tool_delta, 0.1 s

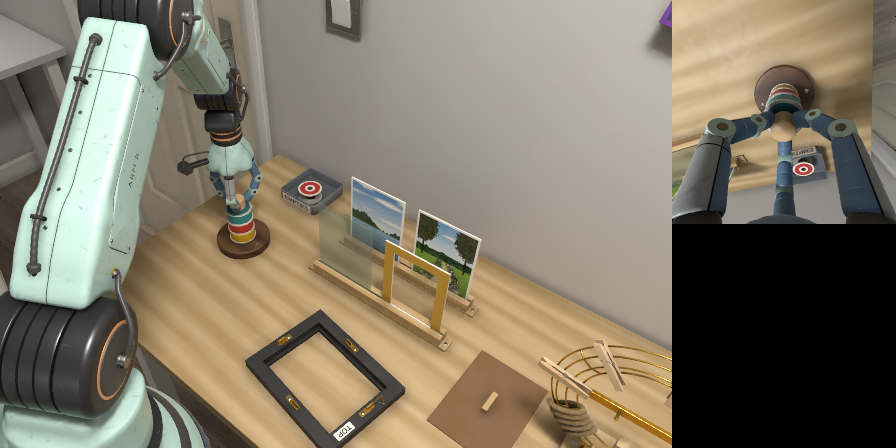R -208 724 868, 1 100 -1, -2 1 100, 24, tips 0 -20 145, 17 9 146, -17 11 146. Base. Camera 841, 0 67 74, 100 1 0

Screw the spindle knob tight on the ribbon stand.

R500500500499500551485t500515493i479489488m520487488 B500500500
